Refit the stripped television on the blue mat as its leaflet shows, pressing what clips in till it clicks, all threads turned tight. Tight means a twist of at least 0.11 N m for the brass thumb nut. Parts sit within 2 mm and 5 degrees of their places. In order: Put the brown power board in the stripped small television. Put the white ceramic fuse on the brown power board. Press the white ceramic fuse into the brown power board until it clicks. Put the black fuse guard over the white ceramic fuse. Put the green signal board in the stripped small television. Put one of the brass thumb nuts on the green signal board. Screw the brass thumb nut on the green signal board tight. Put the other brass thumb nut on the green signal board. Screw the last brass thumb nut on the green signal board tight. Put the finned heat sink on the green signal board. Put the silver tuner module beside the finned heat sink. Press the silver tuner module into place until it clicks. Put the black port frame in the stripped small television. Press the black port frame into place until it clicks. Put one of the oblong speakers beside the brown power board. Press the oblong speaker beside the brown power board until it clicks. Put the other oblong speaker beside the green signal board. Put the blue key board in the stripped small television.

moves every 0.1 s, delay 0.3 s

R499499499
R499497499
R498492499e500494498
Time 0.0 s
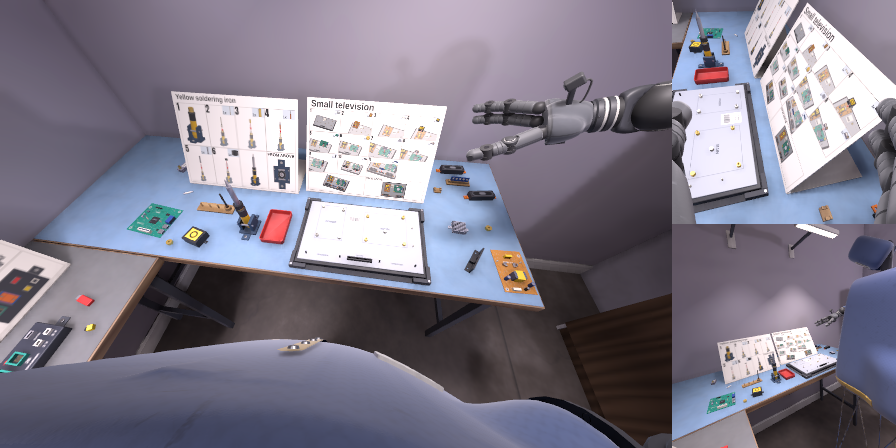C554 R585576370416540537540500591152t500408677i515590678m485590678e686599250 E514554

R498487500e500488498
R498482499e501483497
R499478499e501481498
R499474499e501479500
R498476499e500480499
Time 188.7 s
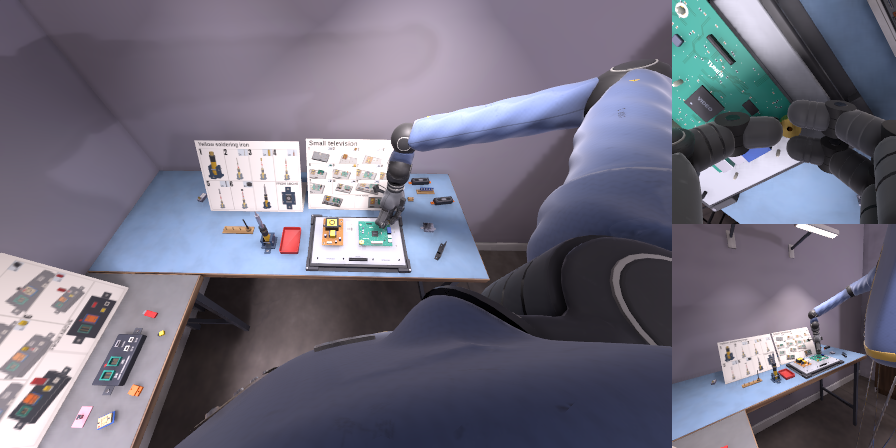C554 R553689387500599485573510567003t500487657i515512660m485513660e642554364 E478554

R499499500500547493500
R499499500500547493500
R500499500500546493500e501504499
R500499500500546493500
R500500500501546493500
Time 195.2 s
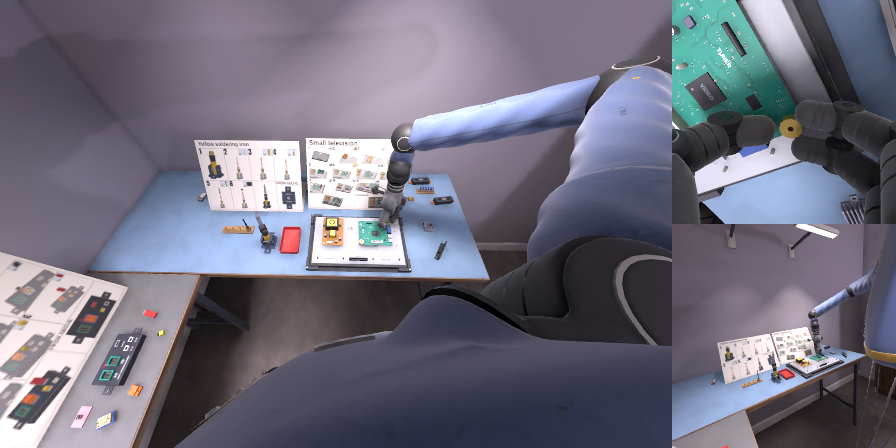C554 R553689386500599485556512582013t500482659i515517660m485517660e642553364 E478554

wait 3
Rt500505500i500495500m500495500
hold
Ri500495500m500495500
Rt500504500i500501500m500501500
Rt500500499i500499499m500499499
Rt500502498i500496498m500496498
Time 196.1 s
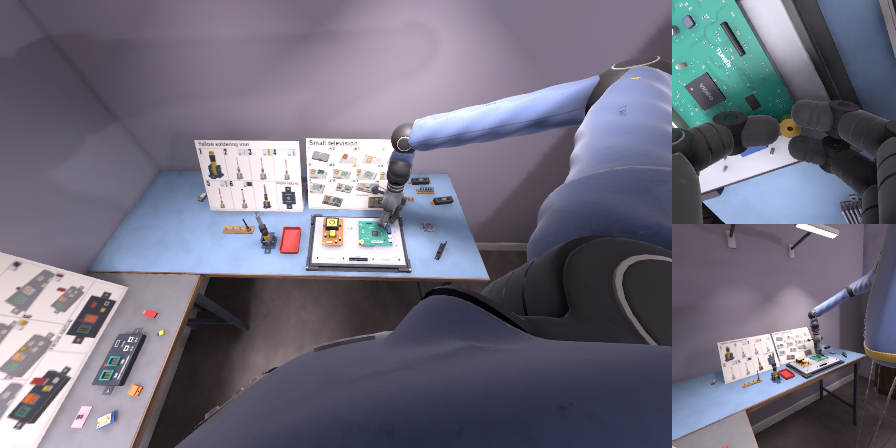C554 R553689386500599485557512581006t500486659i515514660m485514660e642553364 E478554

Rt500504496i500493497m500493497
Rt500505497m500493497
R499499498501505500500t500504498i500495498m500495498
R499499499501516498500t500501500i500498499m500497499
R499499499500528496500
R498500500500538494500
R498500500500544493500e500502500
R499500500500546493500
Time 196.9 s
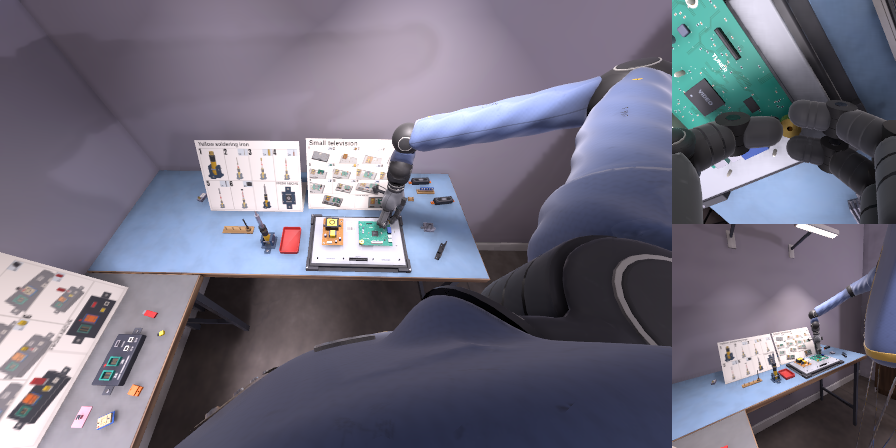C554 R553689387499599486566511575003t500487657i515513660m485513660e643553363 E478554

R499500500500546493500
R500500500500546493500
R500500500500546493500e501505499
R500500500500547493500
R500500500500547493500e501503499
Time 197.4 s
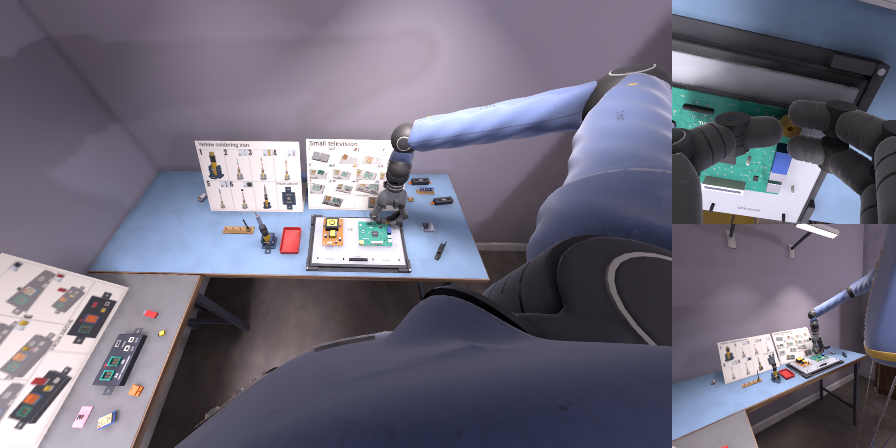C554 R553690387499599486600501503003t500488657i515513660m485514660e643556363 E478554

R501500499500546492500
R501500499500546492500
R501500499501546493500t500502500i500497499m500497499
R501500499501546493500e502503498
R501500498500546493500t500503499m500496499
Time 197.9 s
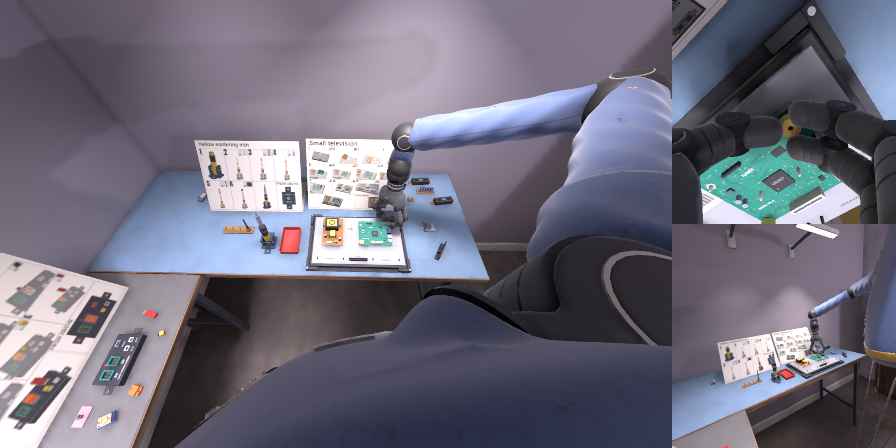C554 R553689388499599486564490424003t500487657i515512660m485513660e643557363 E478554

R501500498500547493500t500504498i500496498m500496498
R501500498500546493500m500496498e502505498
R501501498500546493500t500505497i500496498m500496498
R501500497500546493500e502503498
R501500497500546493500
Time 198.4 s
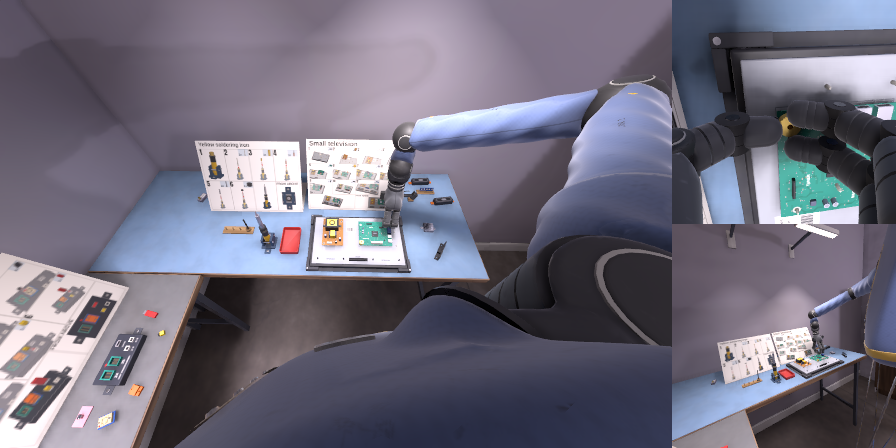C554 R554689389499599487479487403002t500487658i515511659m485511659e645560362 E478554

R501500497500546493500t500506497i500496498m500495498
R500500497500546493500e501503499
R500500496500547493500
R500500496500546493500
R500500496499546493500e501502499
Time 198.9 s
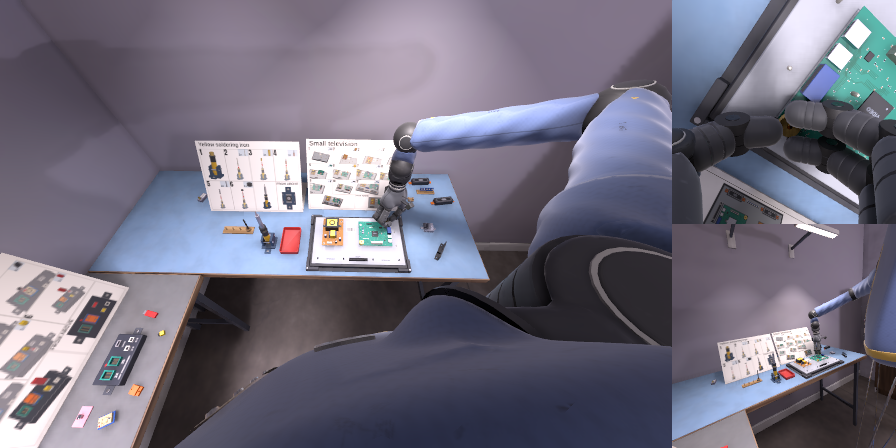C554 R555689388500599487411494455000t500487658i515510659m485511658e646561360 E478554

R499500496500546493500t500503498i500500501m500498500
R499500496500546493500t500502499i500501501m500499501
R499500496500546493500
R498500497500545493500t500503499e501503499
R498501497500531496500i500500501m500498500
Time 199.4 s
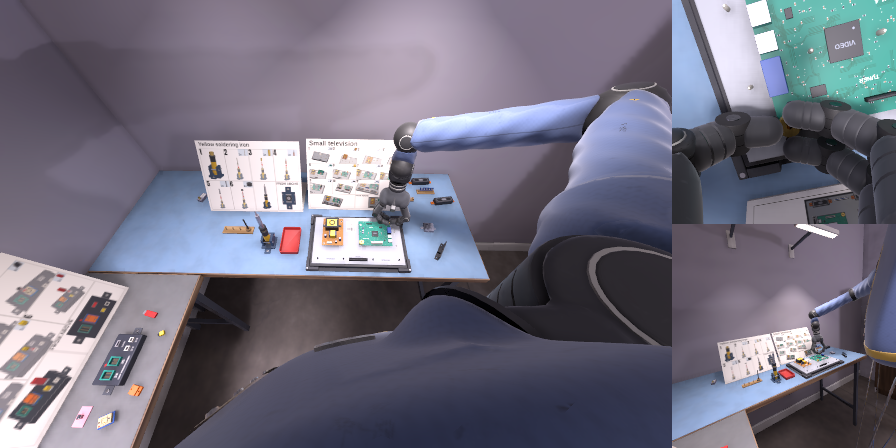C554 R555689387500599486409506542000t500487658i515508658m485510658e646562360 E478554

Rt500504498
Ri500499500m500497499
R499501498500500499500m500496499
Rt500505497
R499501498500500500500i500498500m500495499
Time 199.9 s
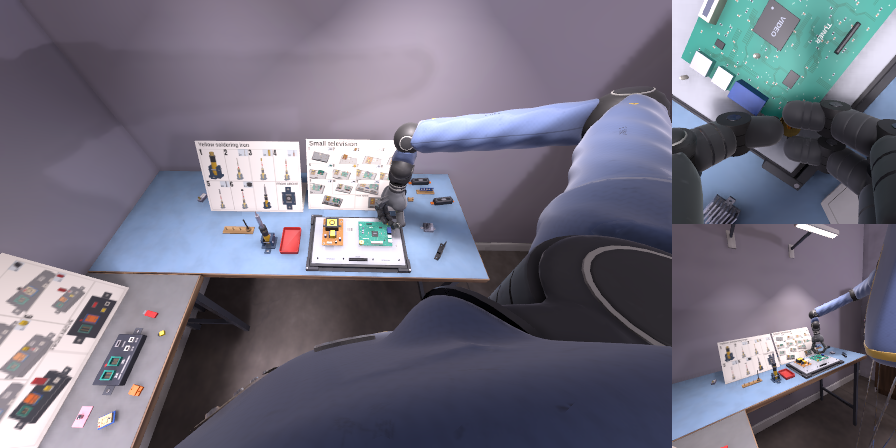C554 R555689387499599486452512587000t500488658i515508658m485511659e647563359 E478554

Rt500506497
R499499498500497500500t500503497i500501500m500498499
R499497498500493500500t500497499i500506501m500504500
R500497499500478500500t500492500i500511502m500508501
R500497500500459500500t500490501i500511502m500509501e488497511
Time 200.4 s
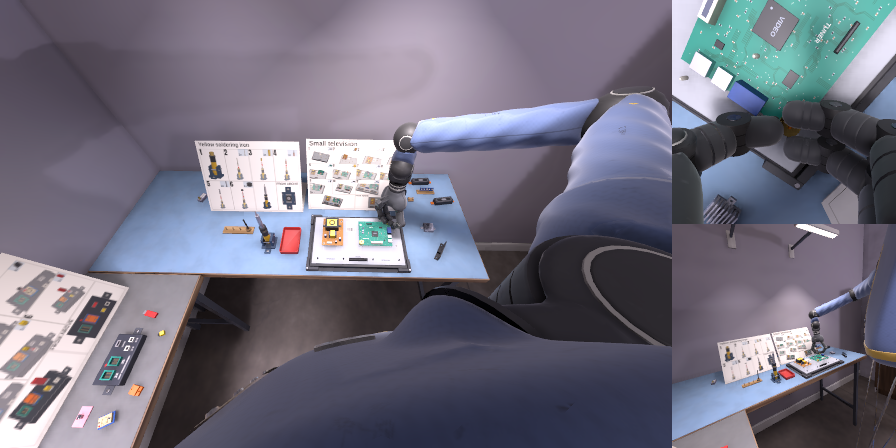C554 R555689387500599486452512587000t500488658i515508658m485511659e646563360 E478554

R499498501503451501500t500493501m500508501
R498499502506450502500i500503500m500504500
R500499501507452503500m500501500e508496494
R499499501507455505500
R497499501506458506500
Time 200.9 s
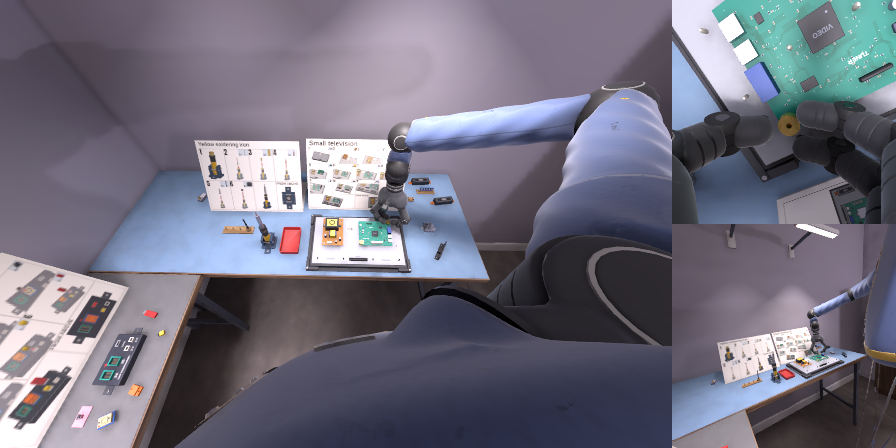C554 R555688387506599489414510550018t500479658i515519660m485519660e643562362 E478554

R496501500505460507500
R496502500503462507500
R497502499502465507500e517498483
R497501499502480505500
R499499499501494502500
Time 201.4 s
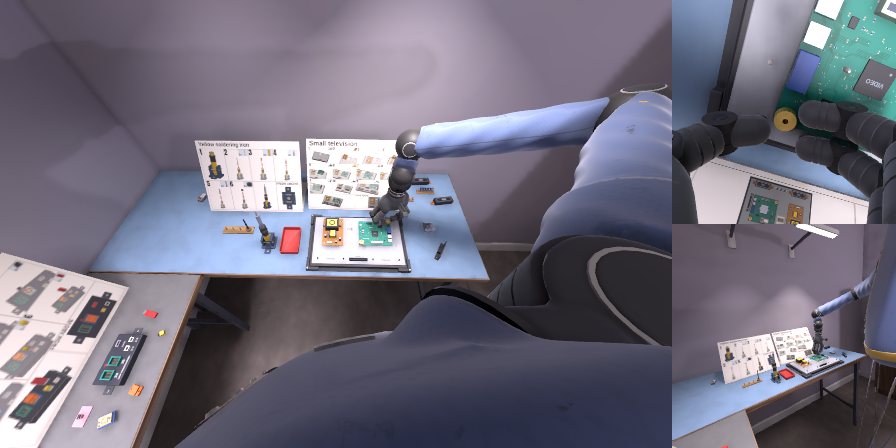C554 R554689389499600504405500468020t500478658i515520660m485520660e650562357 E478554

hold
hold
R500500498t500506500i500495500m500495500
R501501498
R501501499i500495500
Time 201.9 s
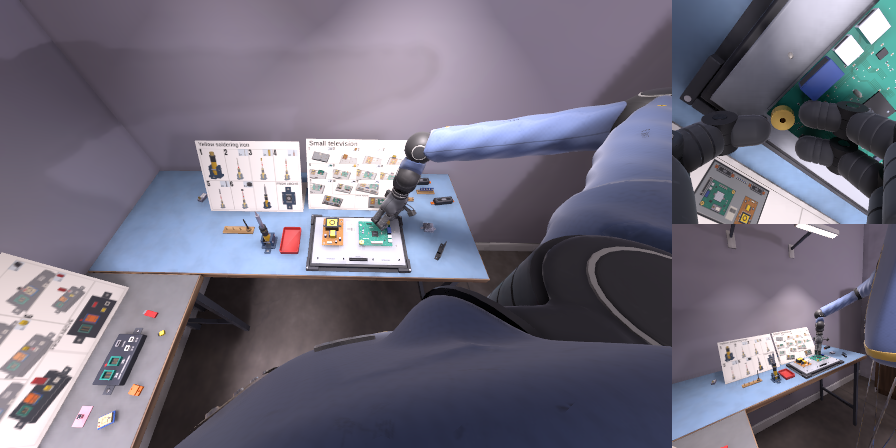C554 R553690389491599505421496439020t500478658i515520660m485520660e654561353 E478554

Rt500498500i500494500m500495500
hold
Ri500494500m500495501
Ri500500499m500495500
R500500499500501500500m500495500
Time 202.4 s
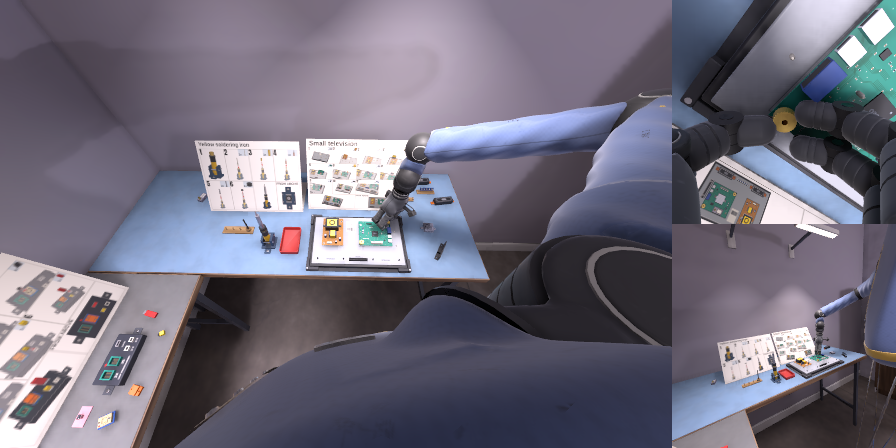C554 R553691389491599505421496439012t500482659i515517660m485515660e654561352 E478554

R501500499500506500500t500504498i500496498m500498498
R501499499501512500500t500509496i500491497m500496497
R500499499501516500500t500514492i500487494m500492494
R500499499500518500500t500514493i500487494m500492495
R500499499500518500500t500512494i500487494m500494497
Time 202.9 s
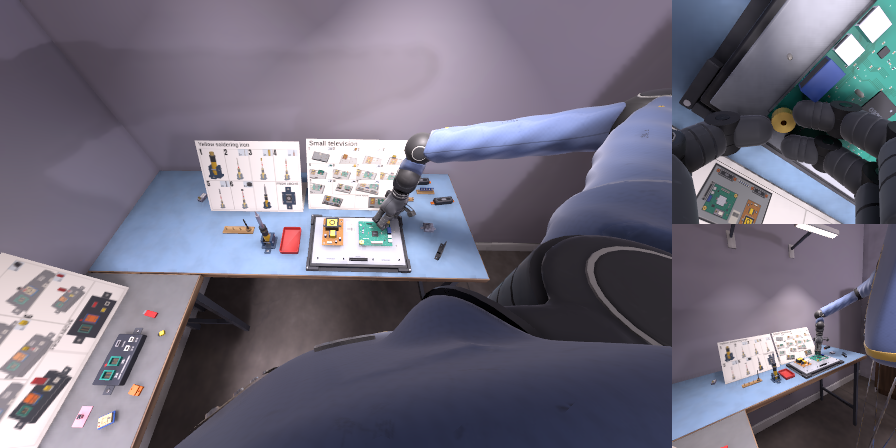C554 R553691389491600505418496442009t500481658i515516660m485508660e654561352 E478554

R499498499500517500500t500512494i500486494
R499498499501510500500t500512493i500485493m500498500
R499499499501503499500
hold
R498499499500500500500
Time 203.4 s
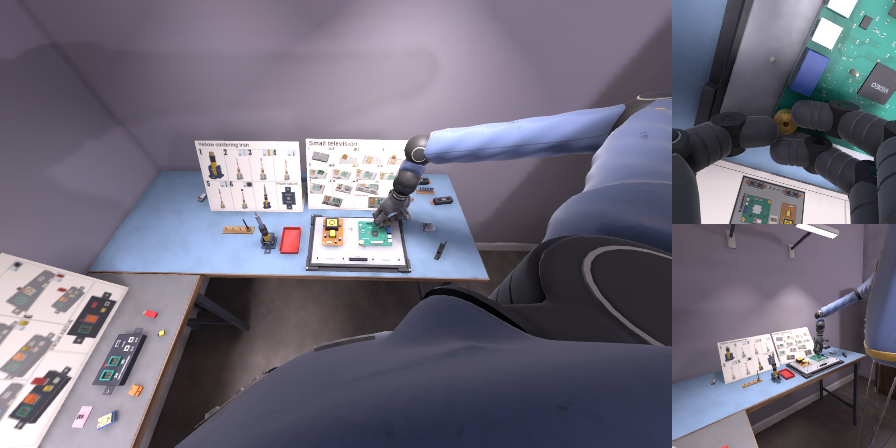C554 R554691389493599507404495472000t500485657i515515660m485500654e654562352 E478554

R498499498500501500500
R499499498500508500500
R499499499500515500500e497500502
R499499499500518500500
R499499499501519499500
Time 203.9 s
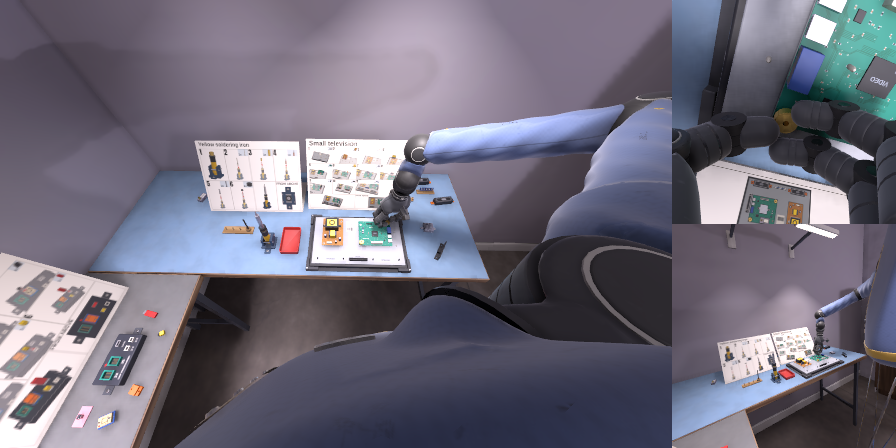C554 R554691389494599508403496475000t500485657i515515660m485499655e654562353 E478554

R500499499501519499500
R500499499500518500500
R500499499500518500500
R500499499500519499500e497500504
R499499499500519499500
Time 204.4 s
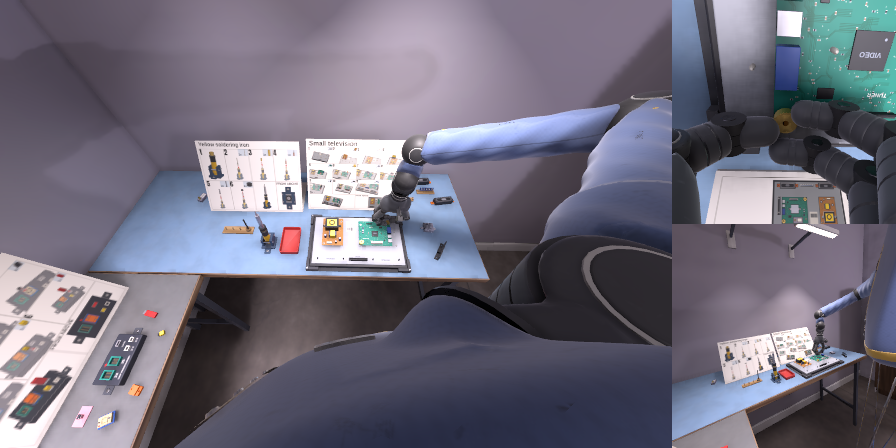C554 R554691389497599510400496508000t500485657i515515660m485499655e652563354 E478554

R499499499501518499500
R499499499501511500500
hold
R499499500
hold
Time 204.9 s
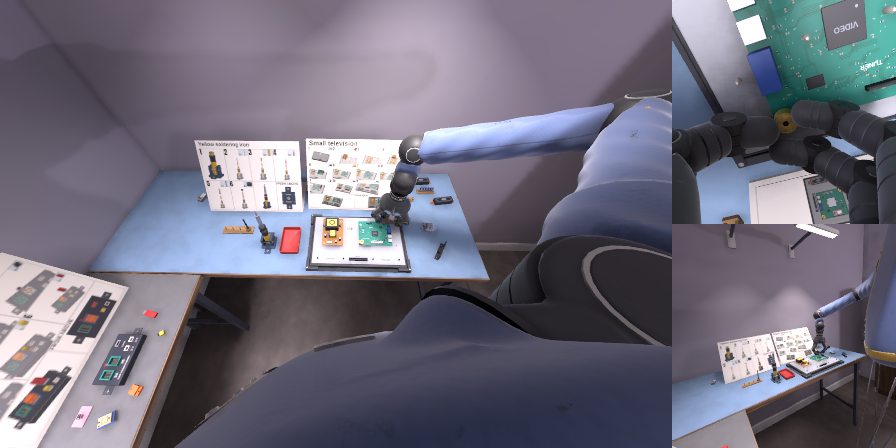C554 R555691389500599510409496541000t500485657i515515660m485499655e651563355 E478554

R499499500500501499500
R499499500500508499500
R499499499500515500500t500512494i500484492
R500499499500518500500e496500503
R500499499500517499500
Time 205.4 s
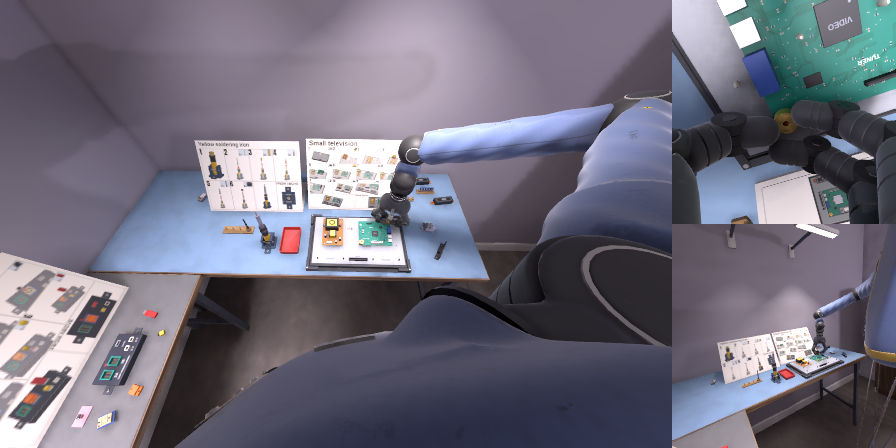C554 R555691389500599510411496545000t500485657i515515660m485499655e651563356 E478554

R499499500501510499500
R499499500501504500500
R499499500500501500500
hold
R499499500t500509495i500487494
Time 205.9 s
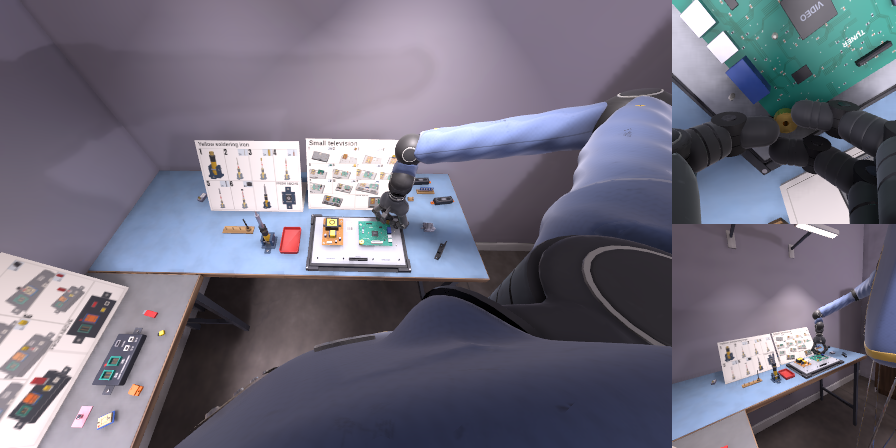C554 R556690389503599510425496566000t500485658i515515660m485499655e649563357 E478554

Rt500503499i500495499
R499498500t500499500i500501500m500501500
Rt500498500i500502500m500503500
R500498499t500498499i500503499m500504500
R500497499t500497499i500504499m500505500
Rt500494500i500507500m500515503
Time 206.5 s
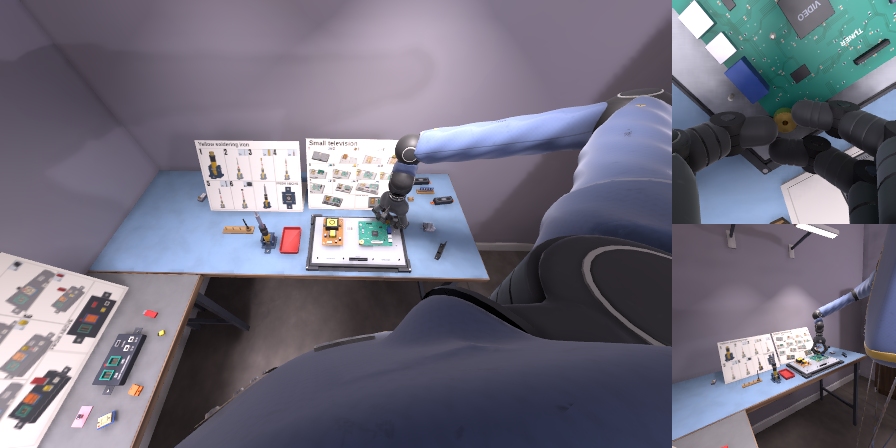C554 R555690389503599510426496567002t500483658i515515661m485499655e649563357 E478554

Rt500495500i500504500m500515504
Rt500499501i500501500m500513504
Ri500498500m500507503
hold
R499498499
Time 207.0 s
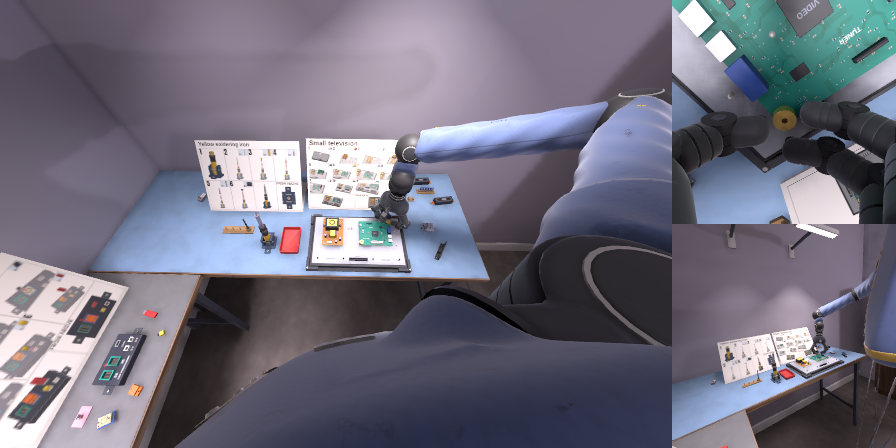C554 R556690389503599510426496567018t500477658i515522660m485513657e649563357 E478554

R499496499500497500500
R499495499500492500500
R498496499500478500500
R497497500500464500500e508496493
R497498500500458500500
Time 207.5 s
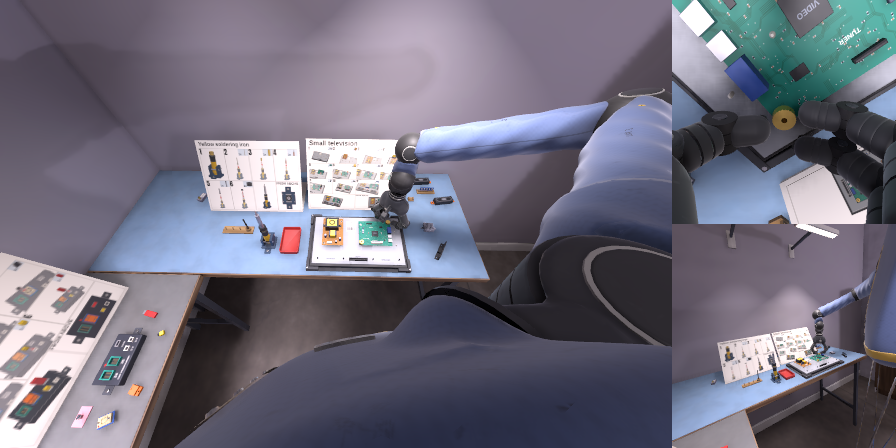C554 R555689389503599510425496566019t500478659i515520660m485519660e649563357 E478554

R497499499500457501500
R497499498500456501500
R498499498500457501500e507496493
R498500498500457500500
R497501498500460501500
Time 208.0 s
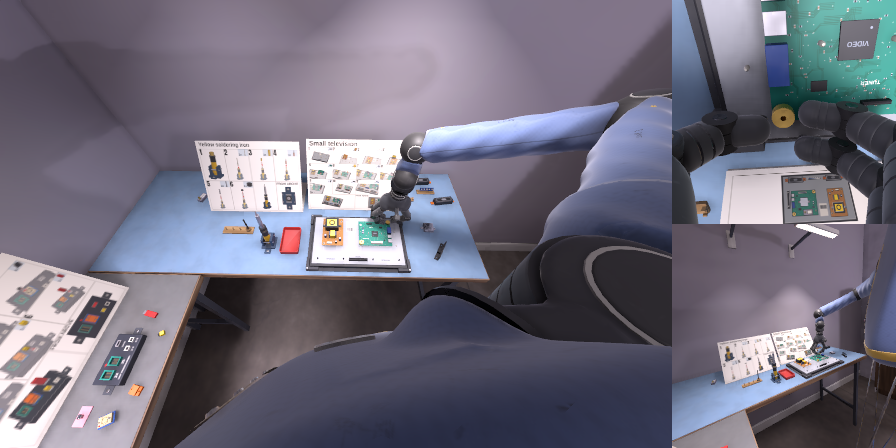C554 R554689389497600509400496507019t500478659i515520660m485519660e652562354 E478554

R498502498500475501500
hold
hold
hold
R500500498t500506500i500495500m500495500
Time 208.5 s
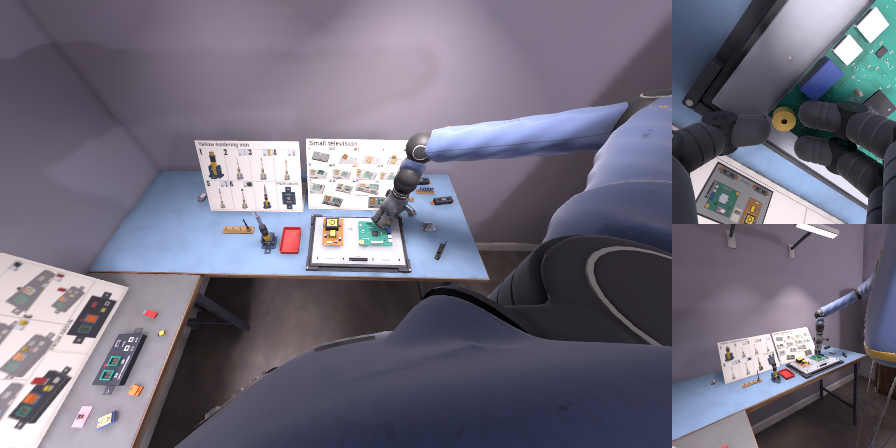C554 R553690389491599505421496439020t500478659i515520660m485519660e654561352 E478554

R500501498
Rt500505500i500495500m500495500
Rt500498500i500495500m500495500
Ri500495500m500495501
R499500498i500494499m500495500
Ri500499499m500495500
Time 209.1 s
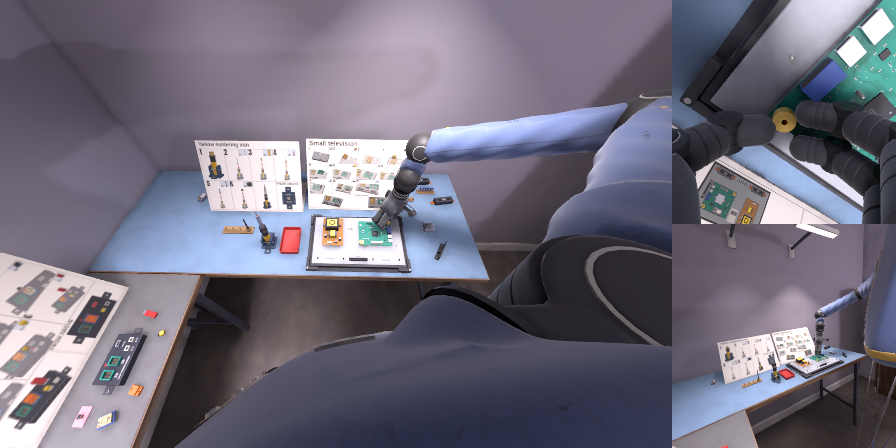C554 R553690389491599505421495439012t500482659i515517660m485515660e654561352 E478554

Rt500504498i500498498m500498498
R501500499501506500500t500510495i500493496m500495496
R501499499500513499500t500515492i500488494m500492494
R501498499500516499500t500514492i500487494m500492495
R500498499501518500500t500513493i500486494m500493497
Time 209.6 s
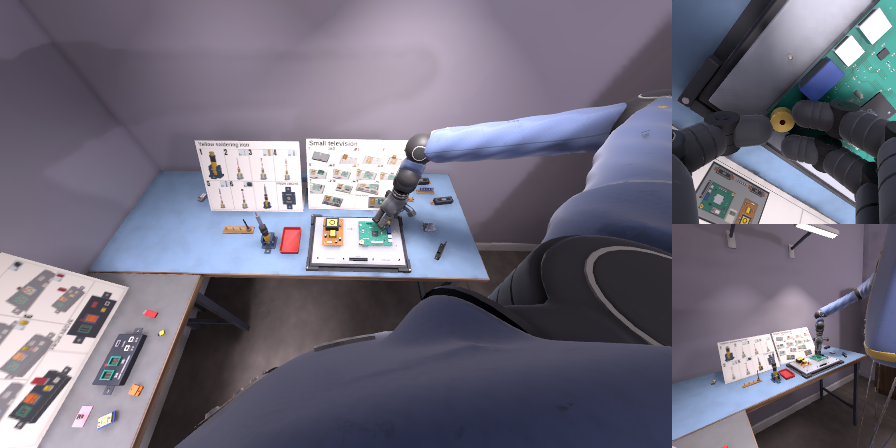C554 R553691389491599505421495439009t500480658i515515660m485508660e654562352 E478554

R499498499501519500500i500485494
R499499498500517500500t500511495i500486494m500499500e499500501
R499499498500510500500t500512493i500485493m500498499
hold
hold
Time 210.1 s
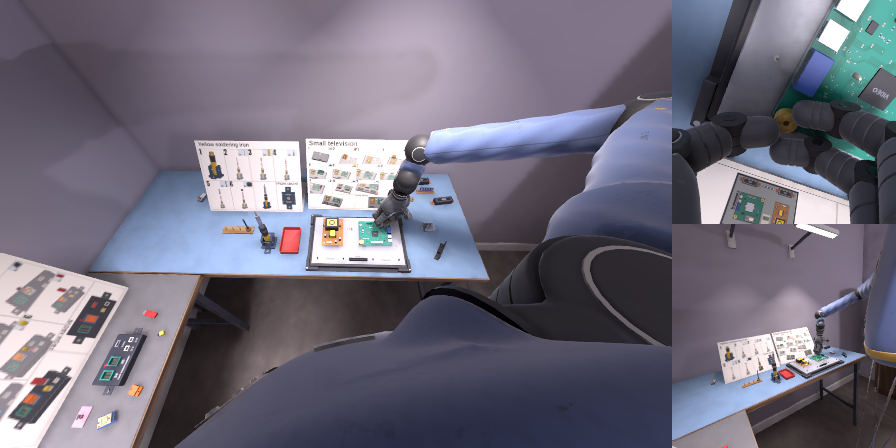C554 R554691389493599508406496466000t500485657i515515660m485500654e654562352 E478554

R499499498500509500500
R500499498500517499500
R500499498501518499500
R499499499501518500500
R499499499500519500500e498498503
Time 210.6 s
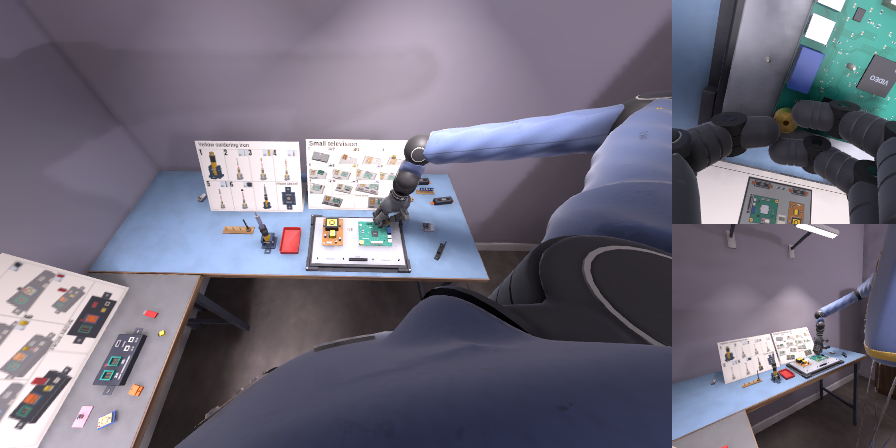C554 R554691389494599508402495479000t500485657i515515660m485499654e654562353 E478554

R500499498500519499500
R499499499501519499500
R499499499501519500500
R500499498500519500500
R500499499500518499500
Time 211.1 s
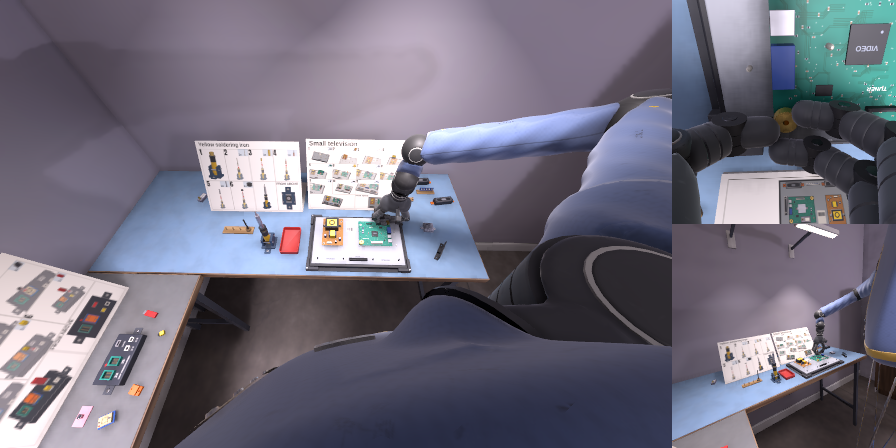C554 R554691390497600510401496514000t500485657i515515660m485499654e652562354 E478554

R499499499500511499500
hold
hold
R499499499501508500500
R499499499501516500500
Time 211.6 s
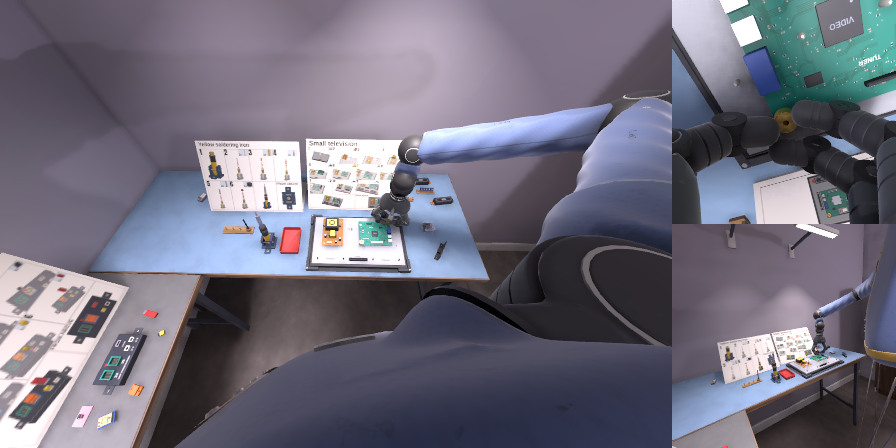C554 R555691389500600510410496543000t500485657i515515660m485499654e651563356 E478554

R499499499500518499500
R499499499500517499500
R499499499500511500500
hold
hold
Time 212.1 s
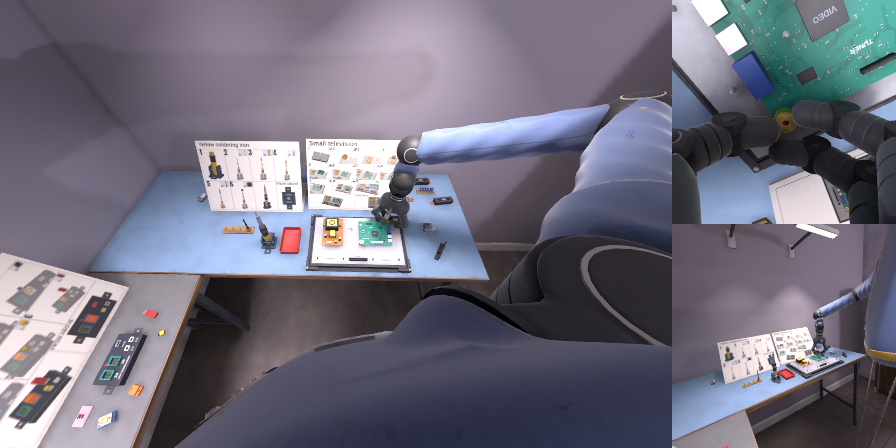C554 R555691389502600510420496560000t500485657i515515660m485499654e650564357 E478554

R499498500t500509496i500488495m500499500
Rt500503499i500496499
R499498499t500499500i500501500m500501500
R499497499t500498500i500502500m500502500
Rt500497499i500503500m500504500
Rt500497499i500504499m500505500
R499498499t500494501i500506500m500515503
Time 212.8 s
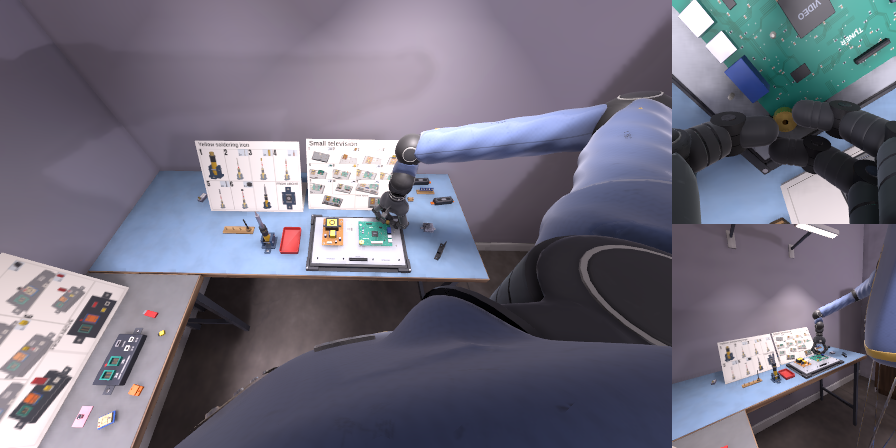C554 R556691389503600509426496567001t500484658i515516661m485499655e649564357 E478554

Rt500495501i500502500m500515504
Rt500499501m500513504
hold
R500498499m500504502
R500496499500497500500
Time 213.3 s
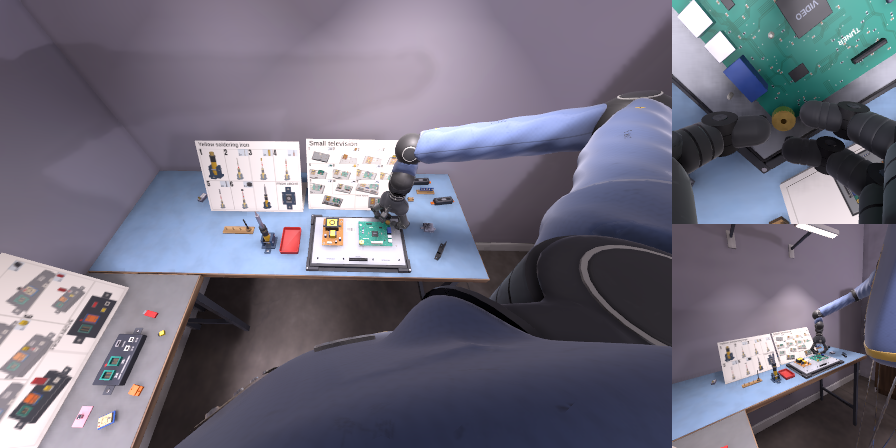C554 R555690389503600509426496567017t500477658i515521660m485512657e649564357 E478554

R499494499500492500500e502496498
R498496499501478500500e506495495
R497497500501464500500e509497492
R498498499500458500500
R497499499500457500500
